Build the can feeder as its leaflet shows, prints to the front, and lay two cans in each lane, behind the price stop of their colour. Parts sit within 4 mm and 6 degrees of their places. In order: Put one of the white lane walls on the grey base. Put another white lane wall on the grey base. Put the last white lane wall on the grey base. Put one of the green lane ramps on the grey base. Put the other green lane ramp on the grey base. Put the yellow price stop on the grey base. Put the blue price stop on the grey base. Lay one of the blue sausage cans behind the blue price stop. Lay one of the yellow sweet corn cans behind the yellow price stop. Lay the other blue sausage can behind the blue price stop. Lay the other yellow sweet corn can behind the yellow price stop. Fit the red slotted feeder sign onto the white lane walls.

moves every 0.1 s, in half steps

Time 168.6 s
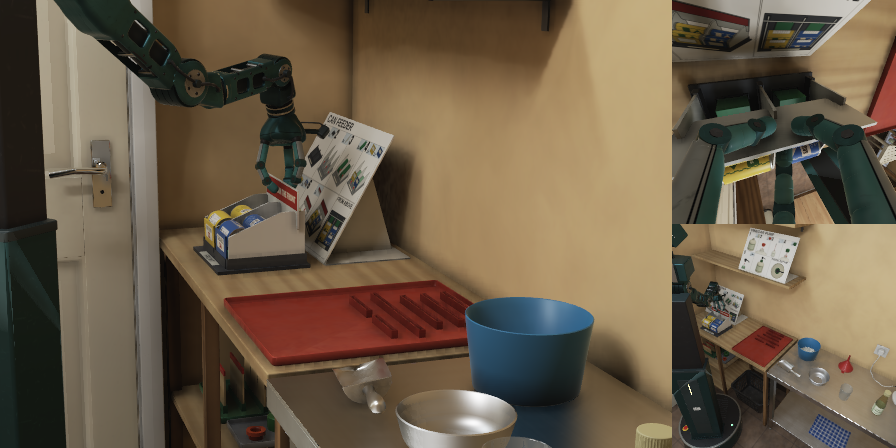C512 R473605832504594466478468408022t500481652i516509652m482510653e425546784

R500486500t500496500i504502500m498501500
R500460500t500491501i508504500m494504500
R493436494t500490501i509505500m492505500
R481418478502500501500
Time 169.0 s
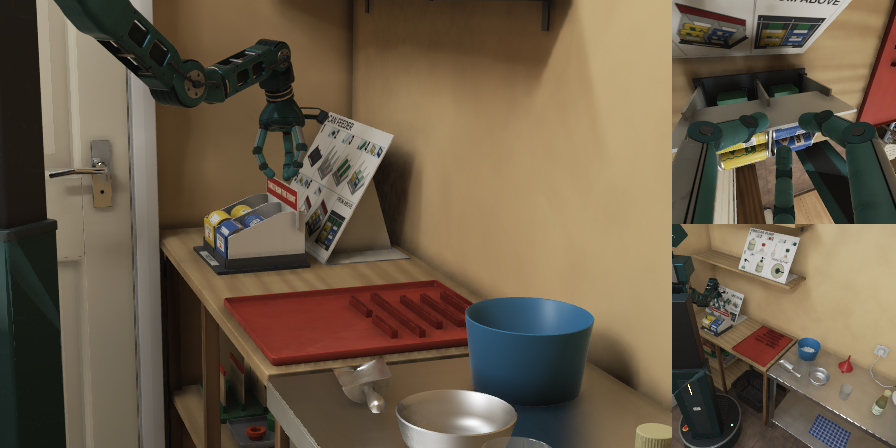C512 R472595832504594467478469408039t500472653i524514652m476514653e425547784

R461428454
R440456427
R429486415
R432502418496500501500
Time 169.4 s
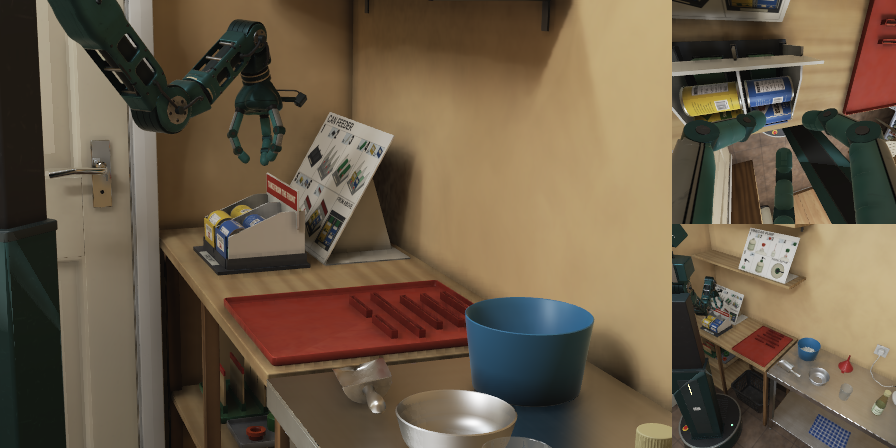C512 R459587817505595468478470407043t500470653i526515652m474515653e418558775

R444508434
R459510453
R477508472
R491504487
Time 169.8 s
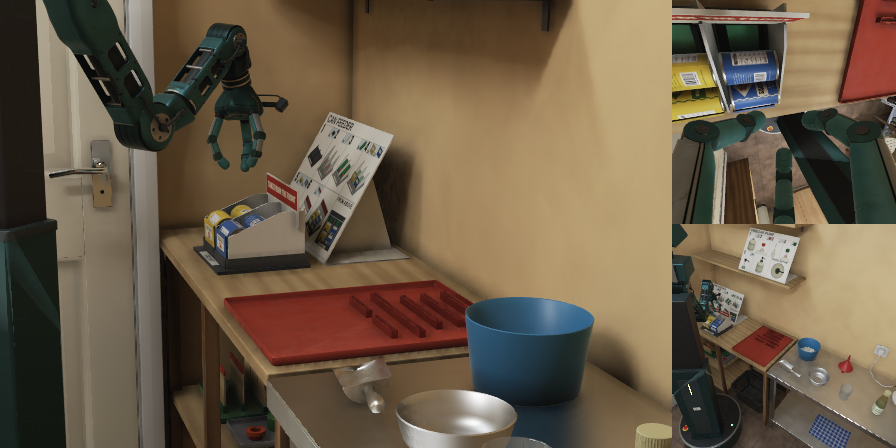C512 R452589808505594467479469407043t500470653i526515652m474515653e411565768

hold
hold
hold
hold
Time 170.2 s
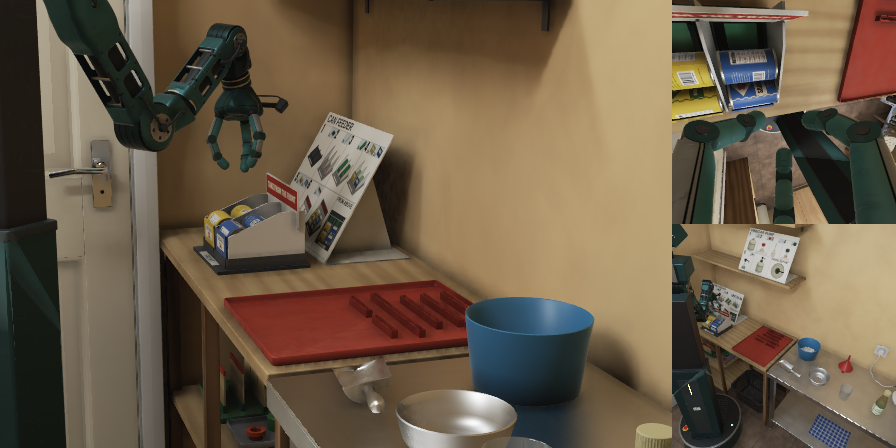C512 R452589808504594467479468408043t500470653i526515652m474515653e411565768

hold
hold
hold
hold
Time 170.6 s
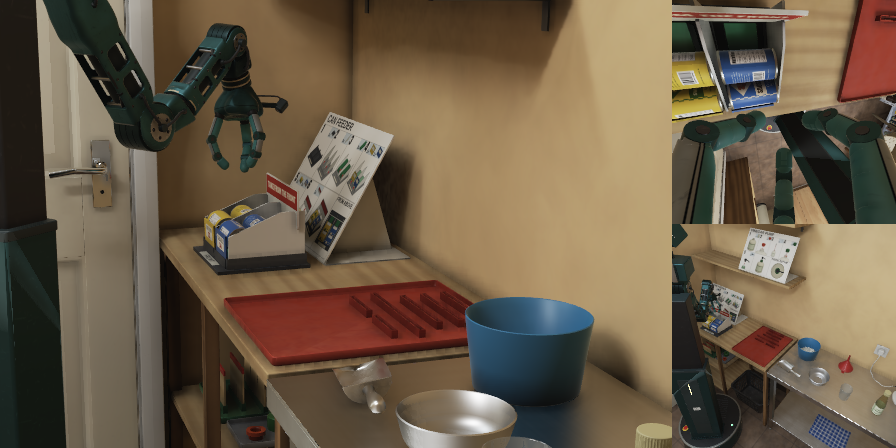C512 R452589808504594467479468408043t500470653i526515652m474515653e411565768

hold
hold
hold
hold
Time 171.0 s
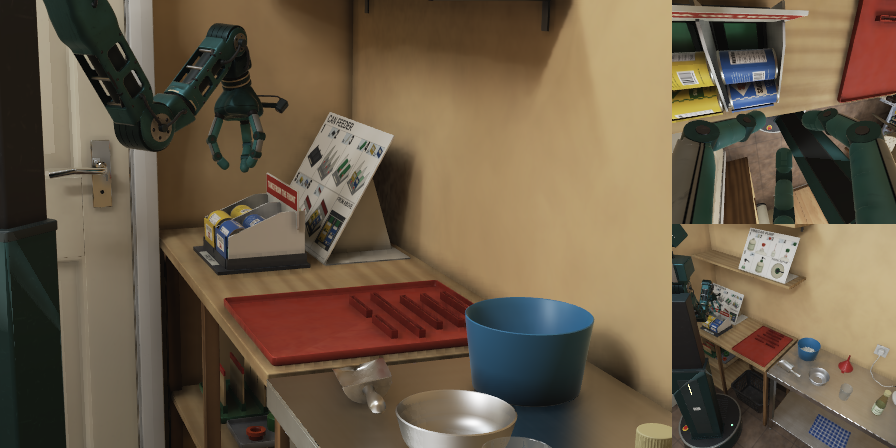C512 R452589808504594467479468408043t500470653i526515652m474515653e411565768

done
